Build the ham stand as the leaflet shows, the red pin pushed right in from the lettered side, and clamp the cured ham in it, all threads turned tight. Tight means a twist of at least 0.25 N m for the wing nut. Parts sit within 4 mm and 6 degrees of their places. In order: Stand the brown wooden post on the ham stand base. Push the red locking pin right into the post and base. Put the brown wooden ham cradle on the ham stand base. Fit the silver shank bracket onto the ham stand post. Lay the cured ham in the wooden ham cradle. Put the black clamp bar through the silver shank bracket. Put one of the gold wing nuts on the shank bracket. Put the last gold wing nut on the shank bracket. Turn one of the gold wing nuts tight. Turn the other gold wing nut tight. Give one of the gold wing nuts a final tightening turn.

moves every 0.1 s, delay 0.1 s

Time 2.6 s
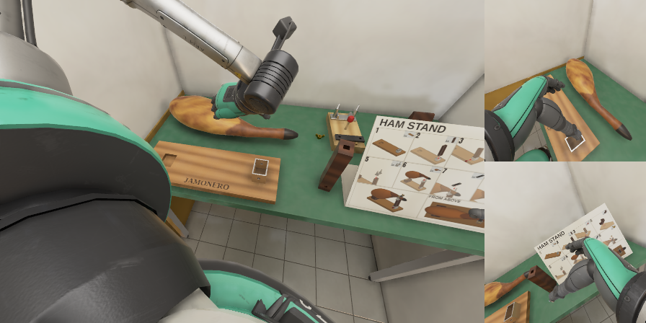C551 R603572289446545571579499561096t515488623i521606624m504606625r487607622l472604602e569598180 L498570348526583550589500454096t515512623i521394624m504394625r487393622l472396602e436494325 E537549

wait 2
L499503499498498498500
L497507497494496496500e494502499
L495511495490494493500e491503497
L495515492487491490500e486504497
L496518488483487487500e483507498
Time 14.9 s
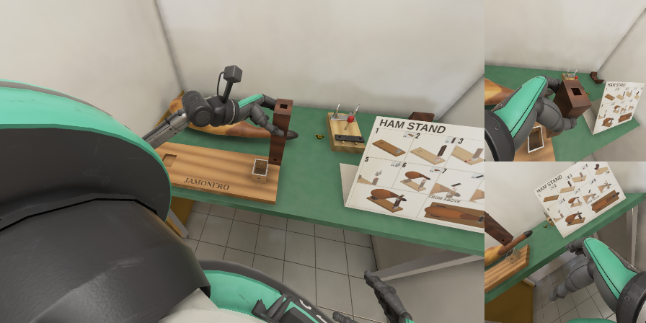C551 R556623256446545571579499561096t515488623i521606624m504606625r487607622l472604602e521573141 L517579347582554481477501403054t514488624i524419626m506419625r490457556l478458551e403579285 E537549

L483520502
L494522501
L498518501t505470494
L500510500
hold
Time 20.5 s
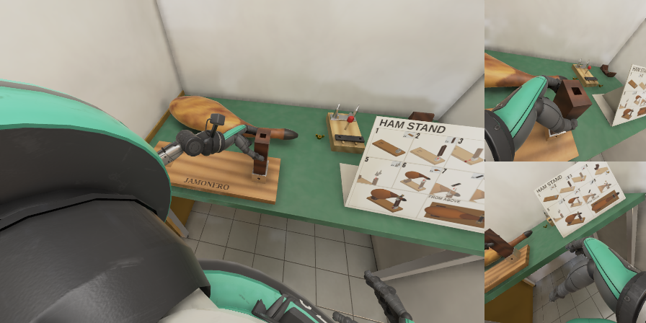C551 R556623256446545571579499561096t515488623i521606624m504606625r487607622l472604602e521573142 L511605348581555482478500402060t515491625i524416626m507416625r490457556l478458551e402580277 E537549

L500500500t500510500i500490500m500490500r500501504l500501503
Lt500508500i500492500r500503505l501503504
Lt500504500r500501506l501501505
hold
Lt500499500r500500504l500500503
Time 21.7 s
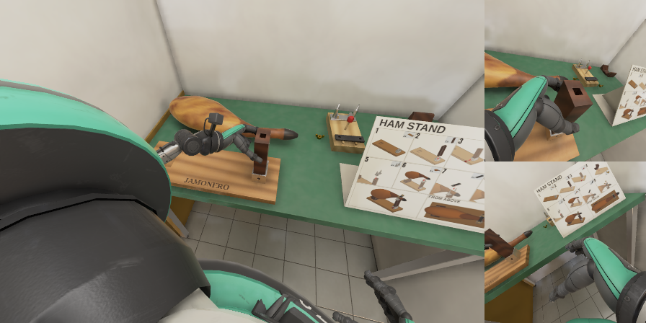C551 R556623256446545571579499561096t515488623i521606624m504606625r487607622l472604602e521573142 L508604348581555482478500402078t515500625i524407626m507406625r490460566l478461560e400578276 E537549

L473484510501502500500
L475491517502505502500
L485504526504509503500
L503519533507513505500
L515527537508516506500
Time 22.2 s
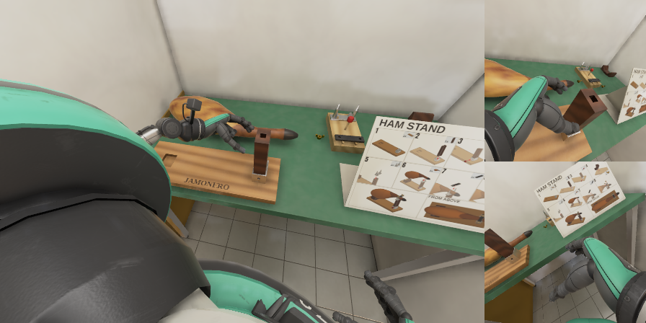C551 R556623256446545571579499561096t515488623i521606624m504606625r487607622l472604602e521573142 L498601357578559477469503405078t515500625i524407626m507406625r490460566l478461560e397570285 E537549

L515525541509516507500
L511517543509516508500
L507507542510515509500
L505499540510514510500
L503493537510513512500
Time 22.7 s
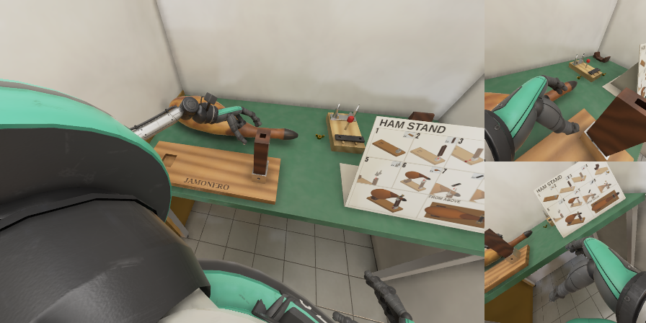C551 R556623256446545571579499561096t515488623i521606624m504606625r487607622l472604602e521573141 L503611377561572467442511419078t515500625i524407626m507406625r490460566l478461560e413573307 E537549

L502488534510512513500
L501485532511511513500
L501484531511511513500
L503485530509509512500
L504488527508507511500
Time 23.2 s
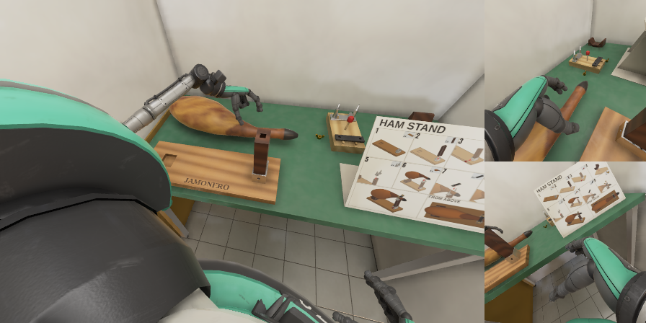C551 R556623256446545571579499561096t515488623i521606624m504606625r487607622l472604602e521573142 L503605394536589470424509436078t515499625i524407626m507406625r490460566l478461560e428567323 E537549

L504491521506505508500
L502494513504503505500
L501497506
hold
hold
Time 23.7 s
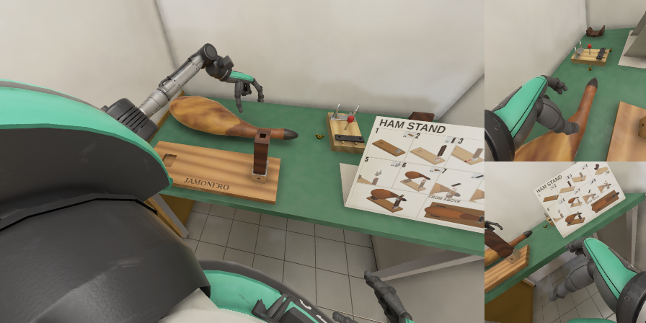C551 R556623256446545571579499561096t515488623i521606624m504606625r487607622l472604602e521573141 L504602402525593474419506442078t515499625i524407626m507406625r490460566l478461560e435564327 E537549

hold
B501499500
B506495499
B513489498
B521482497
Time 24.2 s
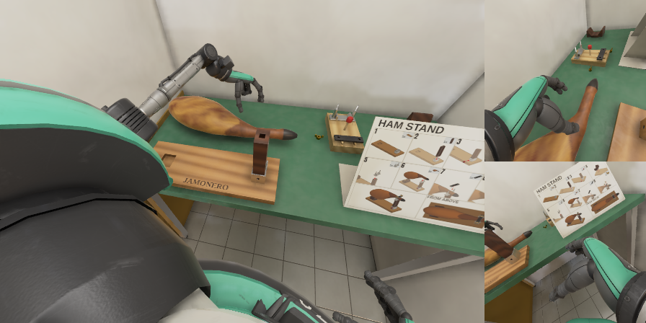C551 R557623256446545571579499561096t515488623i521606624m504606625r487607622l472604602e522573142 L505602402526593475419506441078t515499625i524407626m507406625r490460566l478461560e436564328 E537549

B528476496
B535470495
B539466494
B543463493
B545462493
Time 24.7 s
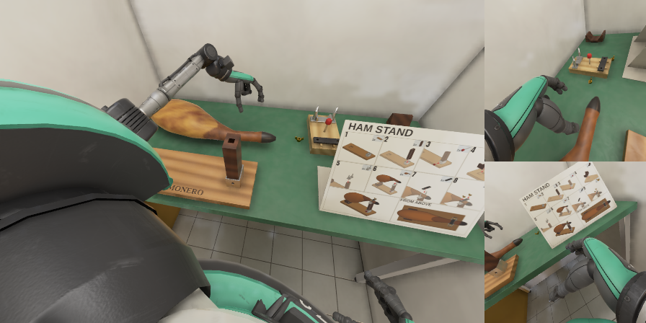C551 R556623256446545571579499561096t515488623i521606624m504606625r487607622l472604602e521573142 L504602402525593475419506441078t515499625i524407626m507406625r490460566l478461560e435564327 E537549

B546461493
B545462493
B542464493
B538467494
B533471495
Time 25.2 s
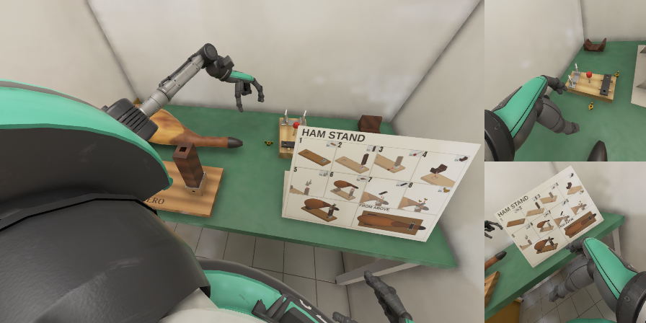C551 R556624256446545571579499561096t515488623i521606624m504606625r487607622l472604602e520573141 L504602402525594475419506441078t515499625i524407626m507406625r490460566l478461560e434564327 E537549

R498499499500500499500 B527477496
B520483497
B512490499
hold
hold
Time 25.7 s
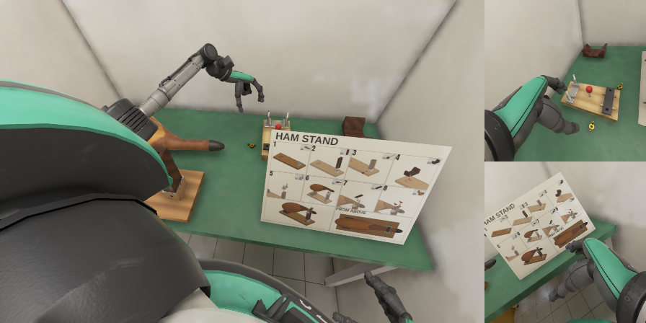C551 R556624256446545571579499561096t515488623i521606624m504606625r487607622l472604602e519573141 L504602402525594475419505441078t515499625i524407626m507406625r490460566l478461560e434564327 E537549

hold
hold
hold
hold
Lt500501500i499499500m499504500
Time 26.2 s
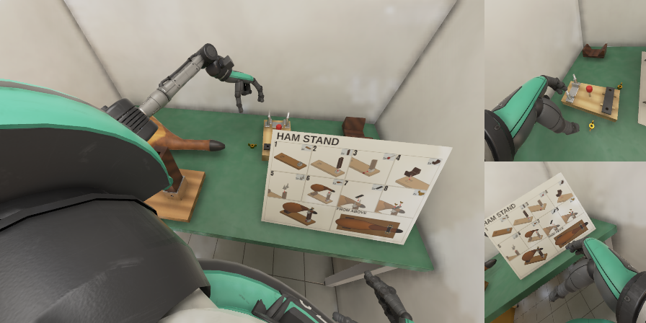C551 R556623256446545571579499561096t515488623i521606624m504606625r487607622l472604602e520573141 L504602402525593475419506441078t515499625i524407626m507406625r490460566l478461560e434564327 E537549

Lt500505500i497495500m498518494
Lt500509499i494491499m498541476
Lt500510498i493490498m500543459
Lt500508498i494493498m502529458
Lt500505499
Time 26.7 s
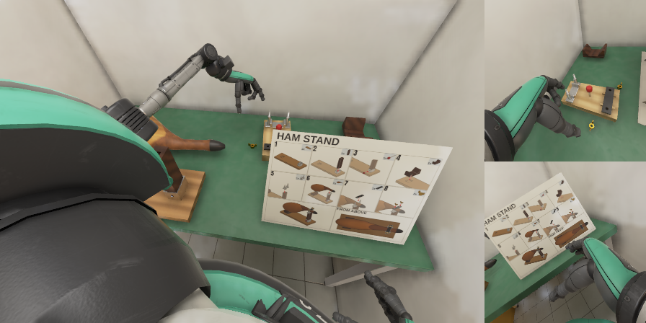C551 R556623256446545571579499561096t515488623i521606624m504606625r487607622l472604602e520573141 L504602402525593475419506441070t515510623i516395624m506454586r490460566l478461560e435564327 E537549

hold
Lm500500496
hold
hold
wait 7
L507502499501501501500t500491502i500509502
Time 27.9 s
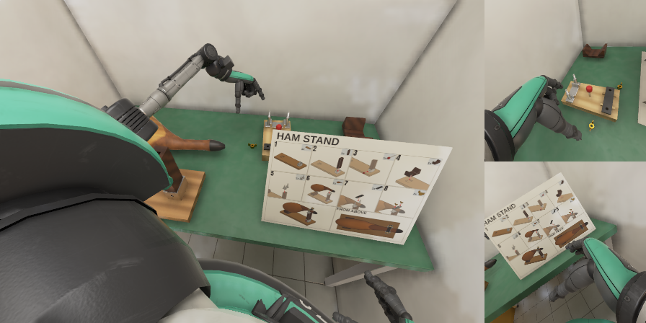C551 R556623256446545571579499561096t515488623i521606624m504606625r487607622l472604602e521573141 L504602402525593475419506441073t515513623i515394623m506456574r490460566l478461560e435564327 E537549

L515505498502503502500t500486502i500515502
L524508496502505503500t500484501i500516501
L530510495503506504500t500488500i500512500
L533511494504506505500t500490500i500512500
L533511494504506505500t500488500i500513500
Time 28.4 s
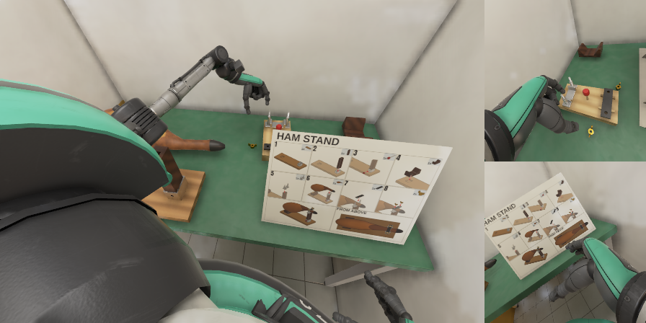C551 R556623256446545571579499561096t515488623i521606624m504606625r487607622l472604602e521573141 L514606400519595477415504448045t515495624i515413625m506456574r490460566l478461560e444565329 E537549

L532511494504506505500t500496500i500502500
L531510495504506504500t500488499i501509499m500500498r500500499l500500498
L525508496503504503500t500499500i500503500m500501500r500500501l501500500
L517506498502503502500t500497500
L508503499t500497500i500504500m500500501r500500501l500500501
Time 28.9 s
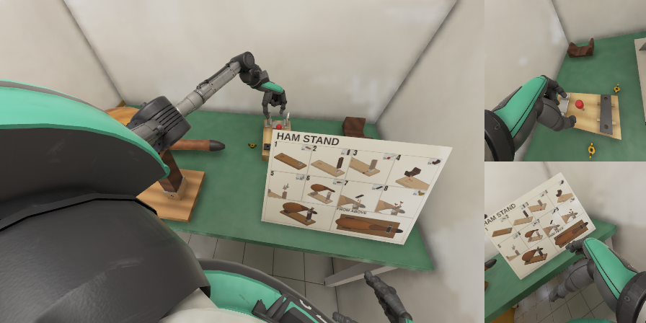C551 R556623256446545571579499561096t515488623i521606624m504606625r487607622l472604602e520573141 L529611398510598481410500456028t515483624i516425625m506457574r490460566l479461559e455565330 E537549

Lt500485498i501514498m500500498r500500497l500500498
Lt500499500i500501500m500499500r500500499l499500500
L500500500i499495500m500500501l500500501
Lr500500502l500500501
L501501499t500503500
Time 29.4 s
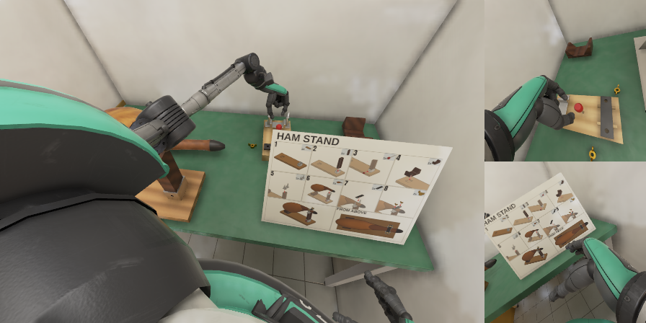C551 R556623256446545571579499561096t515488623i521606624m504606625r487607622l472604602e521573142 L530612398509598481410500457024t515480624i515427625m506457574r490460565l478461560e456565330 E537549

L501505498
L501510497
L502514496
L503516496
L504517496
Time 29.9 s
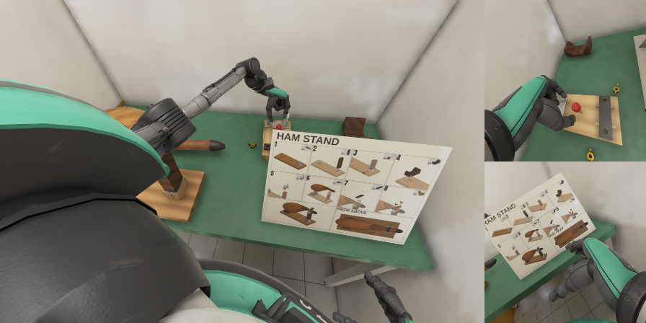C551 R556623256446545571579499561096t515488623i521606624m504606625r487607622l472604602e521573142 L531616397509598481410500457026t515482624i515425625m506457575r490460566l478461560e456567329 E537549

L503517496
L503515496
L502512496
L501507498
hold
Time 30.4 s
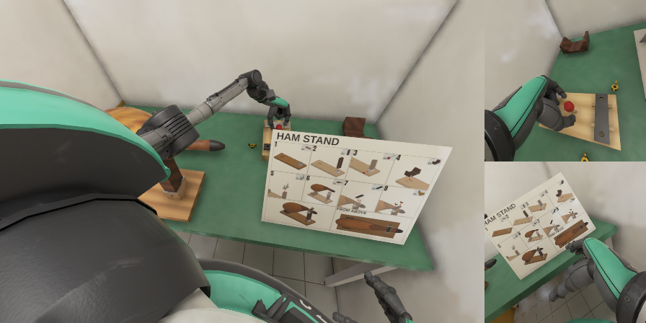C551 R556623256446545571579499561096t515488623i521606624m504606625r487607622l472604602e520573141 L532624394509598481410500457026t515482624i515425625m506457575r490460566l478461560e458569328 E537549

hold
hold
L500499500t500496500i500502500
Lt500494500i500504500
L500499500
Lt500496500i500504500
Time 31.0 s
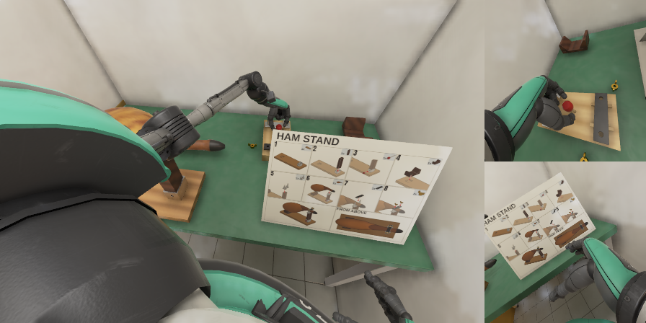C551 R556623256446545571579499561096t515488623i521606624m504606625r487607622l472604602e521573141 L533624395509598481410500457020t515477624i515427625m506457574r490460566l478461560e458569328 E537549

Lt500496500i500504500
hold
Lt500496500i500504500
Lt500496500i500504500
Lt500496500
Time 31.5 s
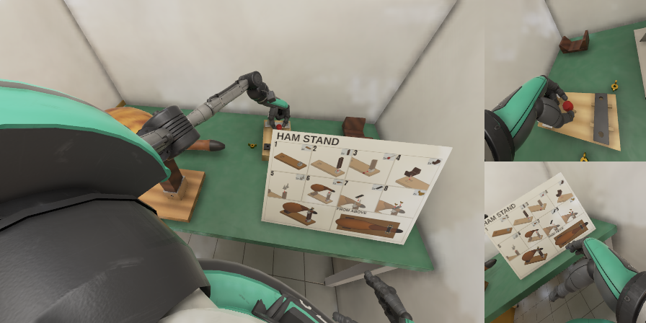C551 R556623256446545571579499561096t515488623i521606624m504606625r487607622l472604602e521573141 L533624395509598481410500457012t516472624i515432625m506457574r490460566l478461560e458569328 E537549

Lt500496500i500504500
Lt500496500i500504500
Lt500497499i500503499r500500499
Lt500489497i501511497m500500497r500500497l501500498
Lt501482494i503518494
Lt502480493i503519493m500500497r500500497l501499497
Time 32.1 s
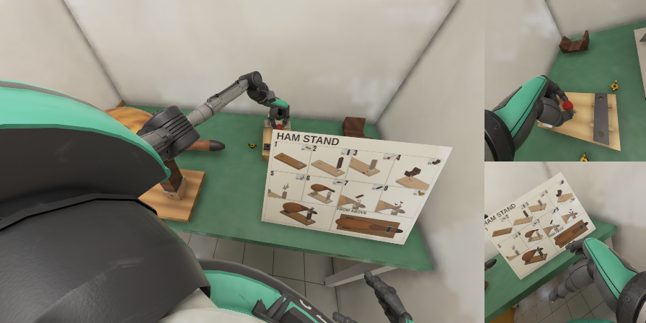C551 R556623256446545571579499561096t515488623i521606624m504606625r487607622l472604602e521573141 L533624395509598481410500457008t515469624i515435625m506457572r490460564l479461558e458569328 E537549

Lt502479492i503520493m500500497r500500497
Lt502479493m500500497l501500498
Lt502480493m500500497r500500497l500500498
Lm500500497l500500498
Lm500500497r499500497l500500498
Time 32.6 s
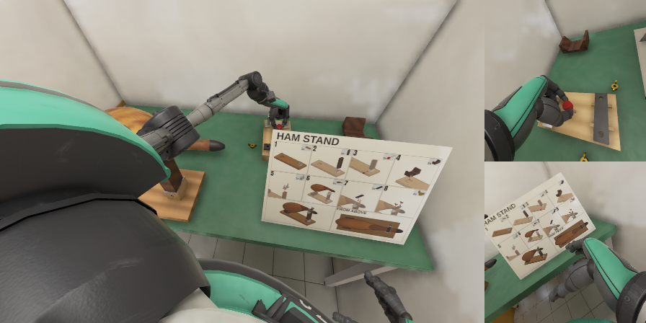C551 R556623256446545571579499561096t515488623i521606624m504606625r487607622l472604602e521573141 L533624395509598481410500457007t515468624i515436625m506456568r491460560l479460555e458569328 E537549

hold
L500498500m500500497r500499497l500499498
L500491500
L500483500
L500475500m500499498r499499499l500499499
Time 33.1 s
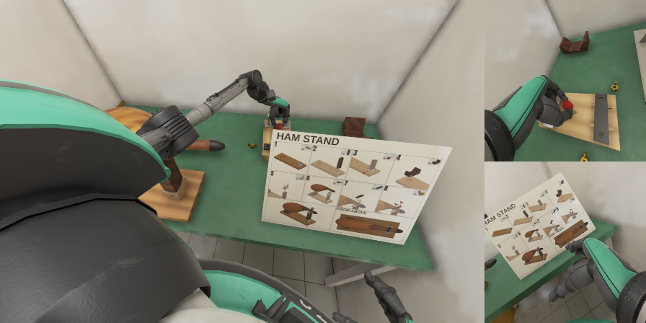C551 R556623256446545571579499561096t515488623i521606624m504606625r487607622l472604602e520573141 L533621395509598481410500457007t515468624i515436625m506456564r490459557l479459552e457569328 E537549

L500469500
L501465499501501500500
L501464499503502501500m500499500r500498499
L503468497508504501500e489491504
L505473495513506502500e487494502
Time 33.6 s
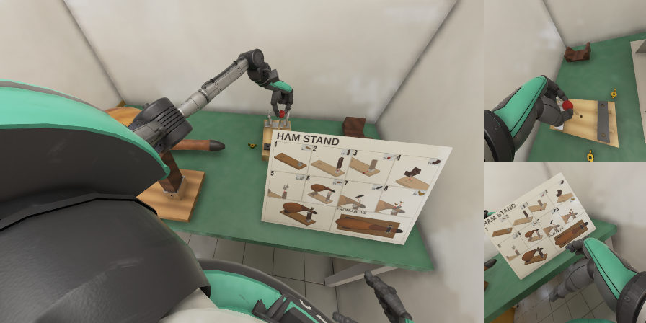C551 R556624256446545571579499561096t515488623i521606624m504606625r487607622l472604602e520573141 L533604395508599487409502459008t515468624i515436625m506455563r490457556l478458551e452565330 E537549

L507481493516508502500e487498500
L507487493516509502500
L507490494517509502500
L507491494517509502500
L507491494517509502500
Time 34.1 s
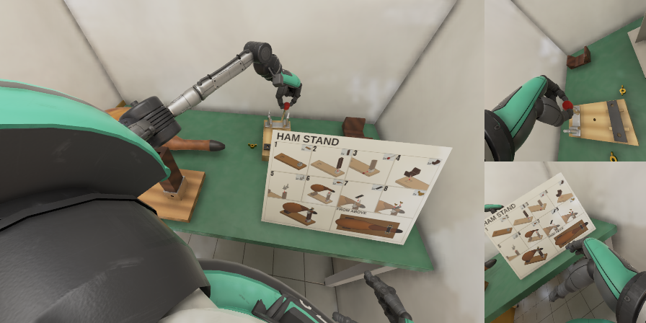C551 R556624256446545571579499561096t515488623i521606624m504606625r487607622l472604602e520573142 L537597392504599516403508475008t515468624i515436625m506455563r490457556l478458551e446565330 E537549

L506491494517509502500
L506491494515508501500
L505493495513507501500
L504495497510505501500
L502496498507503501500
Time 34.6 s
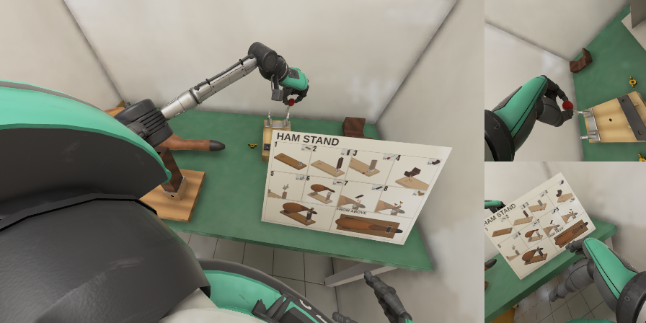C551 R556624256446545571579499561096t515488623i521606624m504606625r487607622l472604602e521573142 L539593391505592540401510490008t515468624i515436625m506455563r490457556l478458551e443565329 E537549

L501497499
L500499500501501500500
hold
L500500500
hold
B496502503
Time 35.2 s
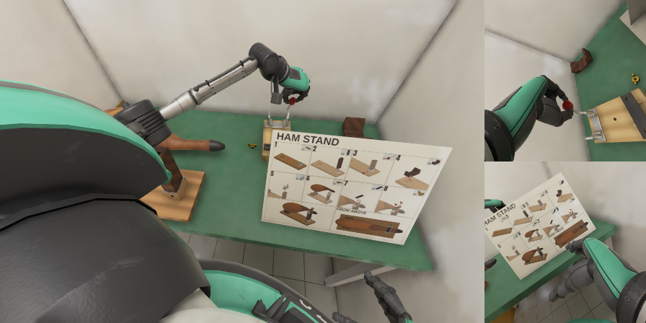C551 R556624256446545571579499561096t515488623i521606624m504606625r487607622l472604602e521573142 L540592391506590542401510492008t515468624i515436625m506455563r490457556l478458551e442565329 E537549

B489507508
B480512514
B472516518
B465519523
B460523527
